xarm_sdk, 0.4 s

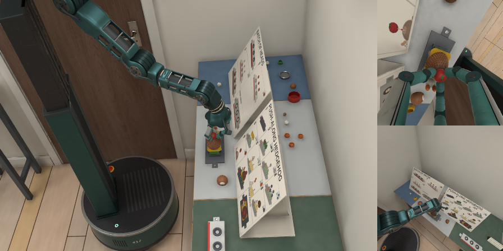R 475 -314 97, -23 9 -97, -91 34 24, 22, tips 0 -19 152, 17 10 151, -17 10 151. Base. Camera 293 -1454 1417, 5 68 -73, 97 -21 -12
arm.set_servo_cartesian([474.7, -313.6, 96.6, 166.0, 0.1, -110.2])
arm.set_gripper_position(124)
arm.move_thumb(0.0, -18.8, 151.8)
arm.move_index(16.7, 9.6, 150.8)
arm.move_middle(-16.7, 9.6, 151.4)
base.move(0.0, 0.0, 0.0)

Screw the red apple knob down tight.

arm.set_servo_cartesian([474.2, -313.5, 97.8, 166.0, 0.0, -109.4])
arm.set_gripper_position(131)
arm.move_thumb(0.0, -20.0, 151.9)
arm.move_index(17.8, 9.7, 150.9)
arm.move_middle(-17.8, 9.7, 151.5)
